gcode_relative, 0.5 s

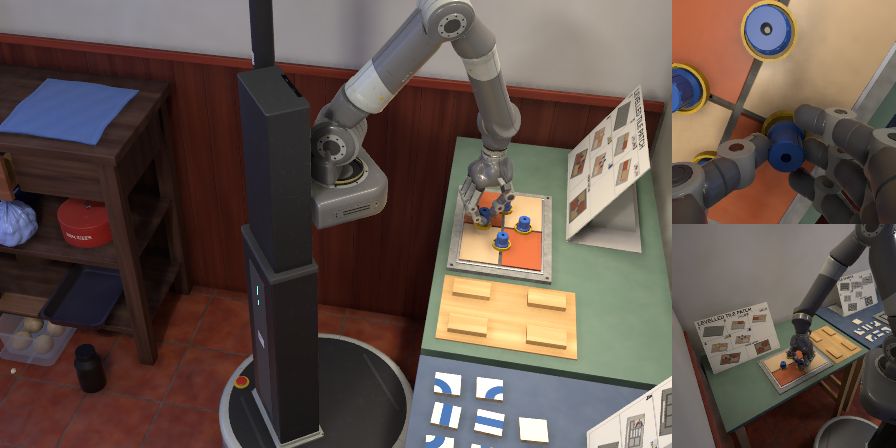R 451 -79 68, 0 0 -100, -98 21 0, 24, tips 0 -23 176, 30 16 176, 0 24 178, -30 16 176. Base. Camera -595 -1476 1390, 31 71 -63, 92 -40 1

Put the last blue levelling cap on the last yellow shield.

G91 G1 X-0.7 Y-0.6 Z0.0 A0.5 B0.0 C-22.0 S9.0
M100 (thumb) 0.0 1.4 -0.7
M100 (index) 0.0 -1.1 0.1
M100 (middle) 0.0 -1.1 -0.5
